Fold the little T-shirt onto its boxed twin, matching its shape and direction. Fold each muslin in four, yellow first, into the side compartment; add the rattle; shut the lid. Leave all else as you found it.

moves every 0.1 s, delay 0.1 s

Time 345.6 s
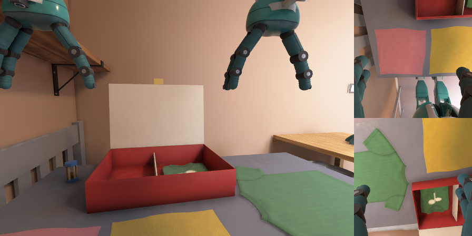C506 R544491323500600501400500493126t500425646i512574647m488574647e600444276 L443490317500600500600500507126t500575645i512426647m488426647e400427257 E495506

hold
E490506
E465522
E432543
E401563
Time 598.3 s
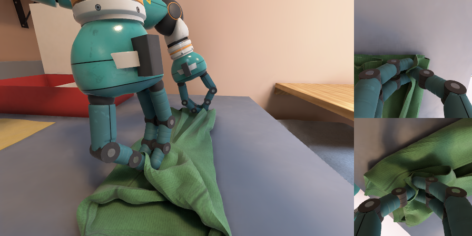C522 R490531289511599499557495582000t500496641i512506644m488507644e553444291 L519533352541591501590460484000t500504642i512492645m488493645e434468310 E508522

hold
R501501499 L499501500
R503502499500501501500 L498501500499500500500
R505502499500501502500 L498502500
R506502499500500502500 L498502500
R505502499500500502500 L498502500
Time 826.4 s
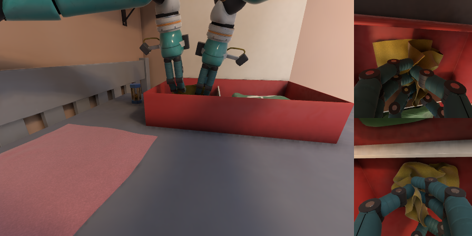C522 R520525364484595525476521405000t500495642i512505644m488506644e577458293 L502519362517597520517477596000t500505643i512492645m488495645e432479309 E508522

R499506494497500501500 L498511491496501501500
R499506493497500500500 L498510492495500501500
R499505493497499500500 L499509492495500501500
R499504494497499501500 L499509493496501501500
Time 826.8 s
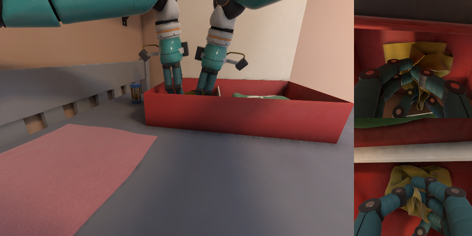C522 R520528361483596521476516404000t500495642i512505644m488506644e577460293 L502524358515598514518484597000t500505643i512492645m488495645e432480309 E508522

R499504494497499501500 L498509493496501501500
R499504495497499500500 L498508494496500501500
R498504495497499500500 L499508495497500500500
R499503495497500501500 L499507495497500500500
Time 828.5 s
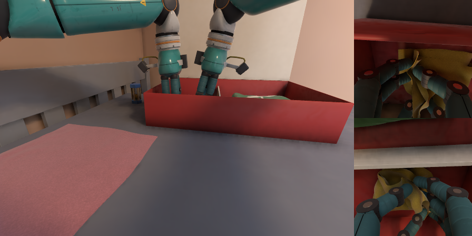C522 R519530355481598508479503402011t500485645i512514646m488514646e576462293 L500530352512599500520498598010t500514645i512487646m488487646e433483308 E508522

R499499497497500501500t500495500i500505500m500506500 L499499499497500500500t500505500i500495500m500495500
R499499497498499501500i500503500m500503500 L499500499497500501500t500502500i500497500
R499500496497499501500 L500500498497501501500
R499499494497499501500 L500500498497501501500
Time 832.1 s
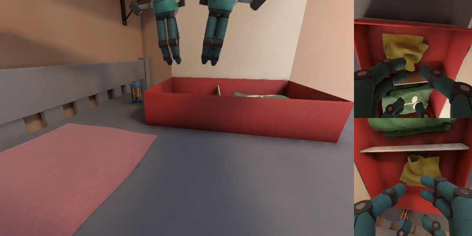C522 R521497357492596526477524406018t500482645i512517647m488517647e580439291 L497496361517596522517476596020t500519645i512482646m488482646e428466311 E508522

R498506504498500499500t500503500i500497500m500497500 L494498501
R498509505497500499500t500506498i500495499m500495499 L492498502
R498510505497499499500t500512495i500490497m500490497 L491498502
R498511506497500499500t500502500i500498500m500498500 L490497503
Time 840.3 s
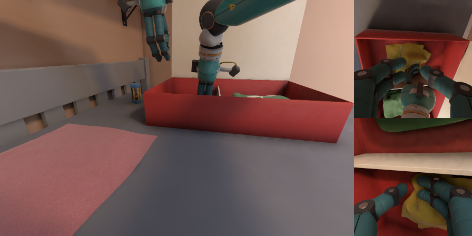C522 R521531376501593538479537410013t500484645i512514646m488515646e565459297 L490494362517596521517476596020t500519645i512482646m488482646e423465310 E508522

Ri500505502m500503501
Rm500503501
R500504501i500505502
Rm500503501
R501503501t500497500i500509502m500507501 L500500501
R500498500i500510502
R500493498i500510502m500508501
R499486496i500508502
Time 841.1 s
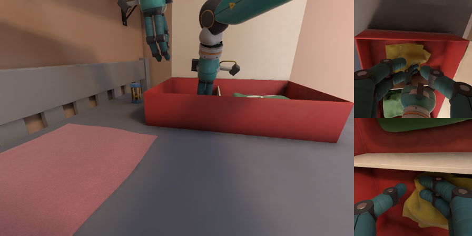C522 R522530375501593537479537409023t500481645i512522648m488521647e566458296 L490494363517596521517476596020t500519645i512482646m488482646e423465310 E508522

R499481495501500500500i500503500m500500501
R499479494i500497499m500497500
R499477493i500495498
R499476493499500501500i500495499m500497499
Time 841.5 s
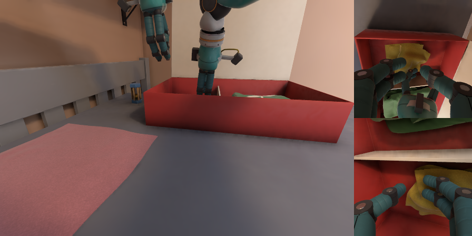C522 R521521373501592538479538410022t500481645i512521647m488520647e569452296 L490494362517596521517476596020t500519645i512482646m488482646e423465310 E508522

R500475492498500502500
R499475490498500502500
R501475490498500502500
R500477490498500502500
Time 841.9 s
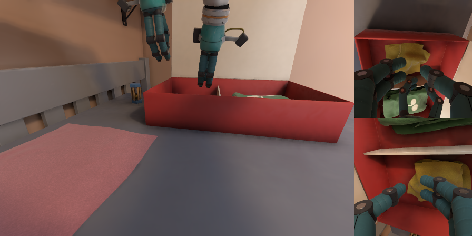C522 R521511369498593536478535409020t500481645i512518647m488518647e573446294 L490494362517596521517476596020t500519645i512482646m488482646e423465310 E508522

R501479490498500501500
R501480490498499501500
R502482490498499502500
R502485491
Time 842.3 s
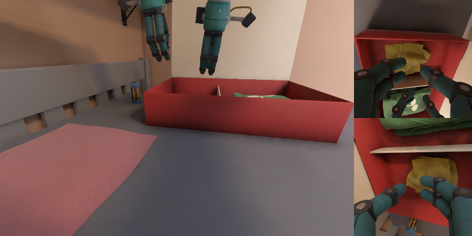C522 R521502364496594534478532408020t500481645i512518647m488518647e576441292 L490494362517596521517476596020t500519645i512482646m488482646e423465310 E508522

R501488493499500501500
R500493496
hold
hold
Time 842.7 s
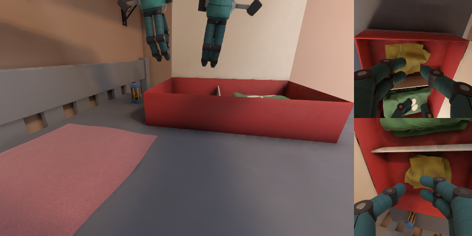C522 R522499362495594533477531408020t500481645i512518647m488518647e578440291 L490494362517596521517476596020t500519645i512482646m488482646e423465310 E508522

hold
R502500500 L502500500 B500500501
R505500500500501500500 L505500500 B500500504
R509500499500502500500 L510500500500502500500 B500500508
R514501497500503500500 L514500500500503500500 B500500512
R518500496500503500500 L517500500500503501500 B500500515
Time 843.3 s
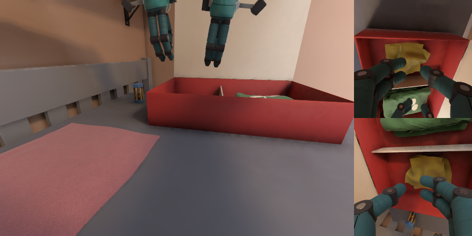C522 R524499362496594533476531408020t500481645i512518647m488518647e580439291 L492494362517596521518477596020t500519645i512482646m488482646e425464310 E508522

R520500496500504500500 L520501500500503500500 B500500518
R522500496500504500500 L522500500501504500500 B500500519
R523501495500504500500 L523500500501504500500 B500500521
R523500494500504500500e516495492 L524500499500504500500 B500500521
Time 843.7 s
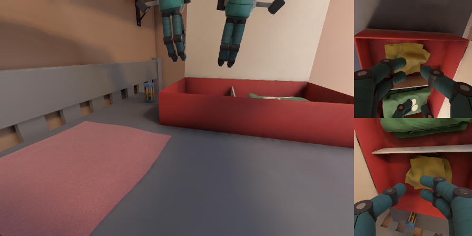C522 R532499360497594534471531410020t500481645i512518647m488518647e587439289 L501494363517596520522476594020t500519645i512482646m488482646e433464311 E508522

R522500494499504500500e514495491 L522500498500504500500 B500500521
R520499495500504500500 L520500498500504500500 B500500519
R517501495500504500500 L518502498500504500500 B500500516
R514499496 L515499499 B500500513
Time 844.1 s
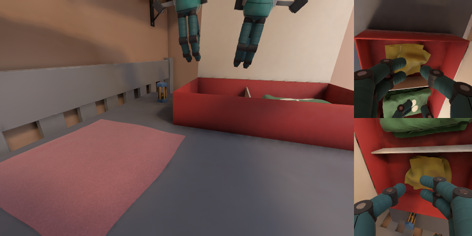C522 R540500358499594534464531412020t500481645i512518647m488518647e591438284 L509495362519596519530476593020t500519645i512482646m488482646e439463313 E508522

R510500497500502500500 L510500499500502500500 B500500510
R505500498 L506500499 B500500506
R502500499
hold
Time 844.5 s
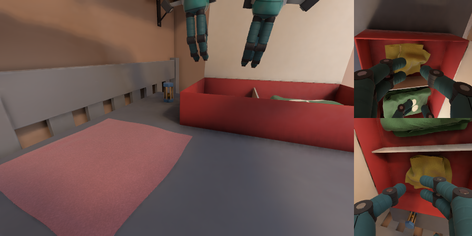C522 R545500356500594534462531413020t500481645i512518647m488518647e594438282 L513495362519596518532476592020t500519645i512482646m488482646e442463313 E508522

hold
hold
hold
R499501500500494498500t500497500i500503500m500503500 L497501501t500503500i500497500m500497500
R498501500499488497500 L493501502499500501500
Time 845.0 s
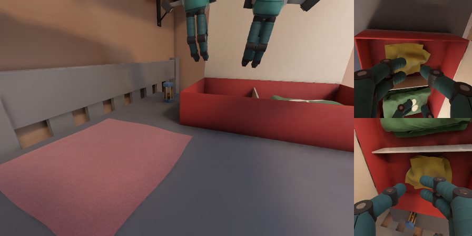C522 R545500356500594534463531413020t500481645i512518647m488518647e594438282 L513495362519596518532476592020t500519645i512482646m488482646e442463313 E508522

R498501501499485496500 L490502504498500501500
R498502501499485496500 L489502504498500501500
R497502501499484496500 L488503504498501502500
R497501501499484496500 L487503504
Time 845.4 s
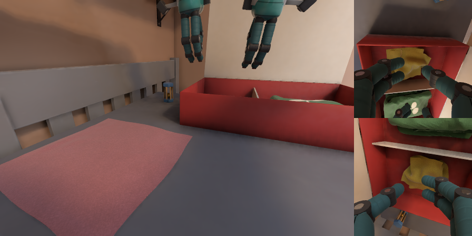C522 R544501356499595532484531406026t500478645i512521647m488521647e594439282 L509496363518597516533479592025t500522645i512479646m488480646e440463313 E508522

R497501501499484496500 L486504505498500502500
R497502500499484496500 L486505505498500502500
R497503500499484496500 L486506505498500502500
R497503501498484496500 L485506505497500502500
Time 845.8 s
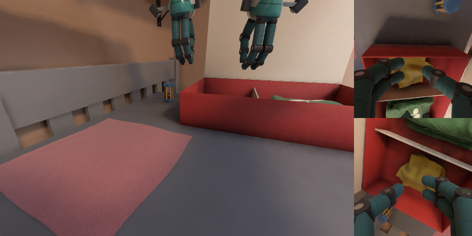C522 R542501357497595530510530405026t500478645i512521647m488521647e593441283 L503498365515598513534482592026t500522645i512479646m488479646e438463313 E508522

R496502501498484496500 L485506505
R496502501499483496500 L486506504498501502500
R496502501499483496500 L486507504498501502500
R496503501499483496500 L486507504498500502500
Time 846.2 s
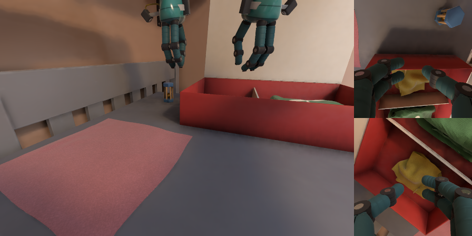C522 R541502357496596527535526410026t500478645i512521647m488521647e591442285 L497500367513599509535487593026t500522645i512479646m488479646e436464313 E508522

R496503501499483495500 L487508504499500502500
R496503502499483495500 L489508503499500502500
R495503502499482496500 L490507503499500502500
R495503501499482497500 L490507503499500502500
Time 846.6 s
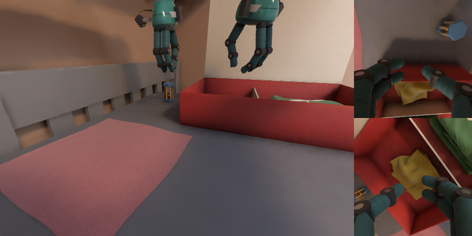C522 R539503358497597524558521422026t500478645i512521647m488521647e588443287 L492504368510599507535489593026t500522645i512479646m488479646e434465313 E508522

R495503501499482497500e495500502 L492506503
R495503502499481497500 L494505502499500501500
R494503502499481497500 L496503501
R494505502499481498500
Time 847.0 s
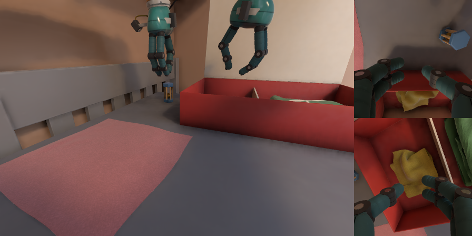C522 R537505358495598521579517441026t500478645i512521647m488521647e586445288 L488506369508599506536491593026t500522645i512479646m488479646e434466313 E508522

R494503502500482498500
R493503502500482497500
R493503502499482497500
R494504502499481497500
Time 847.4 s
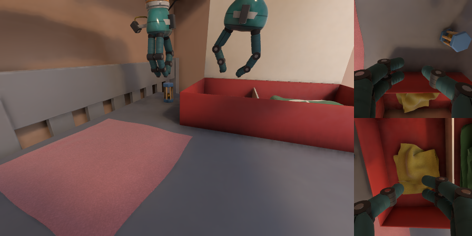C522 R533507359493598518594512467026t500478645i512521647m488521647e583447290 L488506369508599506536491593026t500522645i512479646m488479646e434466313 E508522

R494505502499481497500
R494505502499482497500
R493504502499482498500
R494504502499481498500
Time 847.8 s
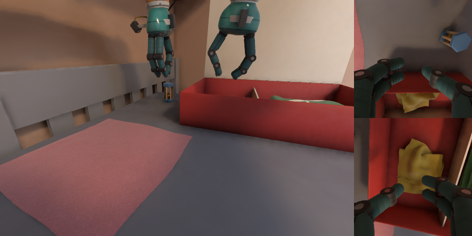C522 R531507360493599515599508491026t500478645i512521647m488521647e579448291 L489505369508599506536491593026t500522645i512479646m488479646e434465313 E508522

R495505502499481498500
R495505502500482498500
R495505502500482498500
R496505501499482499500
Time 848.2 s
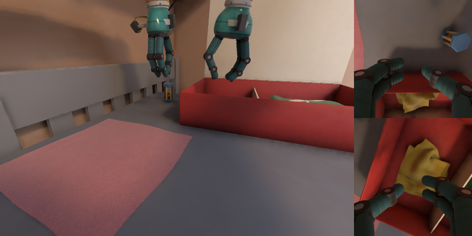C522 R529510361493599511597504522026t500478645i512521647m488521647e575450293 L489505369508599506536491593026t500522645i512479646m488479646e434465313 E508522

R496506501499482499500
R496506501500482499500
R496506502500482499500
R497506502500483500500
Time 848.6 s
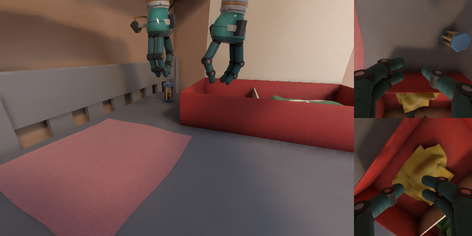C522 R527512361492599508590503544026t500478645i512521647m488521647e572453294 L489505369508599506536491593026t500522645i512479646m488479646e434465313 E508522

R496507501499483500500
R497507501499483499500
R496507501500483499500
R497507501500483500500
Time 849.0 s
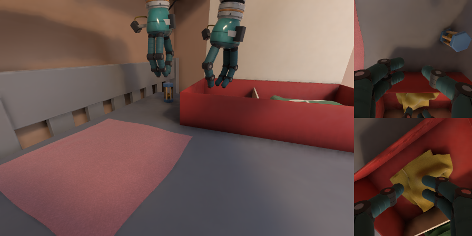C522 R525515361491600505573503568026t500478645i512521647m488521647e569455295 L488505369508599506536491593026t500522645i512479646m488479646e434465313 E508522

R498507501499484500500
R497507501499484499500
R497507501500484499500
R497508501500485499500
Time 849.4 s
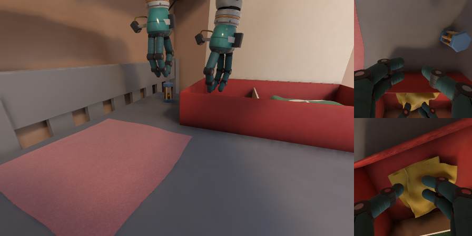C522 R524518362491600501554503584026t500478645i512521647m488521647e565458296 L488505369508599506536491593026t500522645i512479646m488479646e434465313 E508522

R498508501500485500500
R498507500499486500500
R499504500500491500500
hold
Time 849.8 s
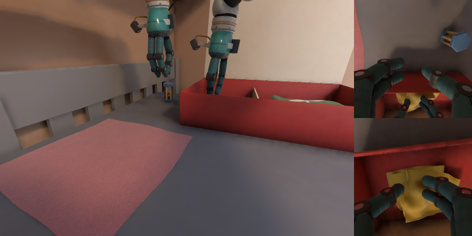C522 R524521362492600499538504593026t500478645i512521647m488521647e562460296 L489505369508599506536491593026t500522645i512479646m488479646e434465313 E508522

hold
R500503500500500499500
R500506500
R500509500501501498500
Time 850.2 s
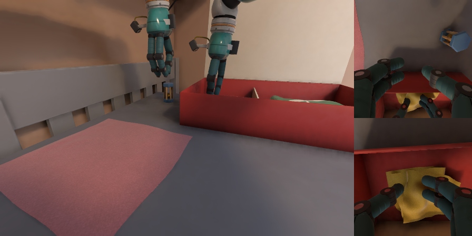C522 R524522362493600499537503593026t500478645i512521647m488521647e562460296 L489505369508599506536491593026t500522645i512479646m488479646e434465313 E508522

R501509499
R501510499501500498500
R501511499
R500512499501500498500
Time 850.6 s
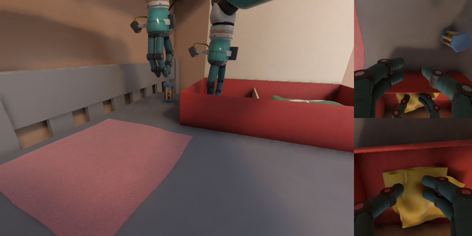C522 R524526362495600501538501593026t500478645i512521647m488521647e562462296 L489505369508599506536491593026t500522645i512479646m488479646e434465313 E508522

R501511499
R501509499501500499500
R501507500501500499500
R500503500
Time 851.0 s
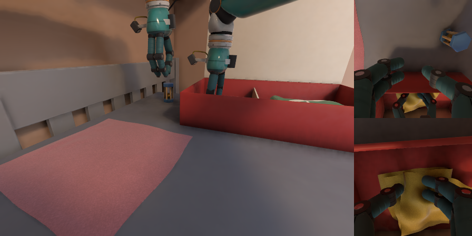C522 R524530361497600502538499593026t500478645i512521647m488521647e563464296 L489505369508599506536491593026t500522645i512479646m488479646e434465313 E508522

hold
R500500500
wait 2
R500501500
R500502500
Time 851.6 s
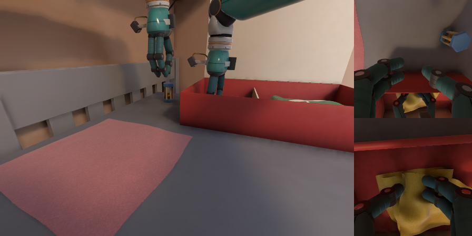C522 R525531361498600502538499593026t500478645i512521647m488521647e563464296 L489505369508599506536491593026t500522645i512479646m488479646e434465313 E508522

R500503500
R500503500
R500503500
R499503500
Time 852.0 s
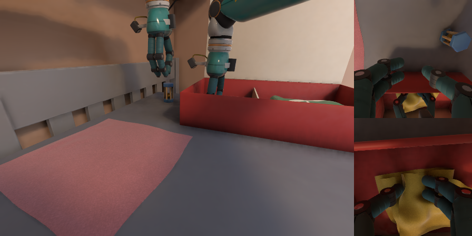C522 R525532362498600502538499593026t500478645i512521647m488521647e563464296 L489505369508599506536491593026t500522645i512479646m488479646e434465313 E508522

R499503500
R500503500
R500503500
R500503499 L500500500
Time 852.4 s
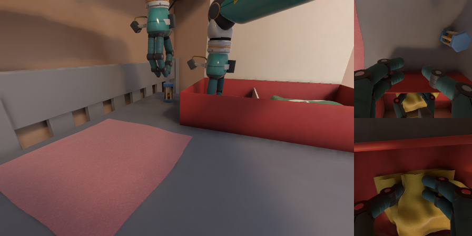C522 R524533362498600503538498593026t500478645i512521646m488521646e562465296 L489505369508599506536491593026t500522645i512479646m488479646e434465313 E508522

R500503499500500500500t500506498i500496499m500496499
R500503498t500512496i500491498m500491498
R499503498t500519492i500486495m500486495
R499502498t500519491i500484494m500484494
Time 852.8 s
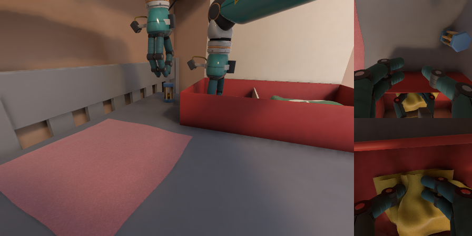C522 R524533361498600503538498593013t500486643i512516645m488516645e563465296 L489505369508599506536491593026t500522645i512479646m488479646e434465313 E508522

R499502498t500514494i500487495m500487495
Rt500507498i500492498m500492498
R500501499t500506499m500494499
R499502498t500507498i500492498m500492498
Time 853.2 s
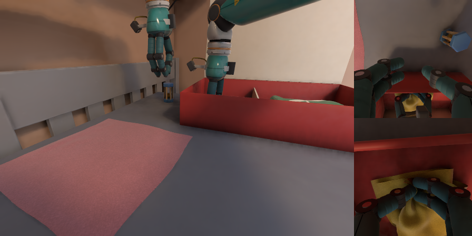C522 R524534361498600503538498593000t500496639i512508643m488508643e563466296 L488506369508599506536491593026t500522645i512479646m488479646e434466313 E508522

R499503498i500491497
Rt500509497i500490497m500491497
R500504498t500509496
R499503497t500510495i500489495m500490496
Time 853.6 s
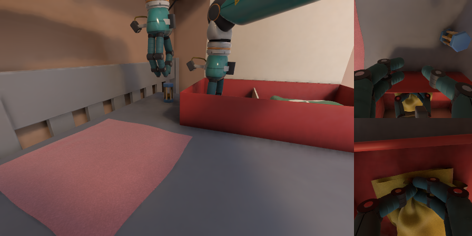C522 R524533360498600503538498592000t500496640i512508644m488508644e564465296 L488505369508599506536491593026t500522645i512479646m488479646e434465313 E508522

Rt500511495i500487495m500488496
R499503497
Rt500512494m500488495
R500504498i500486494m500487494
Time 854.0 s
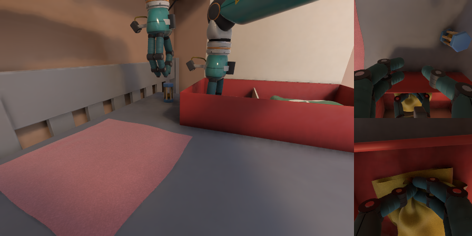C522 R523533359498600503538498593000t500496641i512507645m488507644e565464296 L489505369508599506536491593026t500522645i512479646m488479646e434465313 E508522

R500503498t500513493
hold
hold
hold
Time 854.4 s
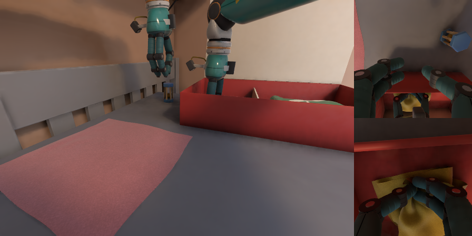C522 R523533359498600503538498592000t500497641i512507645m488507644e565464296 L489505369508599506536491593026t500522645i512479646m488479646e434465313 E508522

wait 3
R500501500
R500498500
R501494501
R501491502
R501490502
